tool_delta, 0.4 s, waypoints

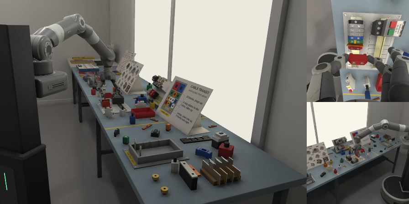R -314 501 1816, -1 100 0, 93 1 36, 49, tips 0 -37 175, 30 95 176, 0 35 178, -30 95 176. Base. Camera 608, 1 29 96, 100 -3 0

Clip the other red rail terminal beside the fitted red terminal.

R494490514500500500485t500525493i500500500m500462486r500500500 B500500500
